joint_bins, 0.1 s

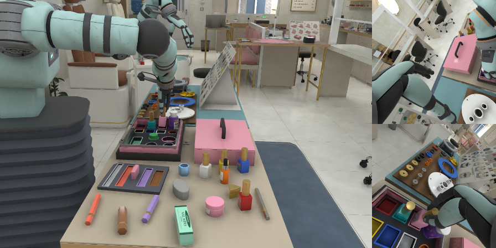R joints 89 28 -95 90 93 -41 32, 432 78 87, -14 -4 -99, 41 90 -10, 11, tips 12 28 105, 17 51 106, 3 53 105. L joints 54 37 -3 102 112 -133 44, 516 205 309, 0 0 -100, -71 71 0, 81, tips 13 10 103, 18 -89 104, 3 -90 105. Torso joints 291. Base. Camera 268 -1072 466, 20 91 -35, 98 -21 2

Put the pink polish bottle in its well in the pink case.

128 127 128 127 128 128 127 0 128 128 128 128 128 128 128 128 128 128 128 128 128 128 128 128 255 128 128 128 128 128 128 128 128 128 128 128 128 128
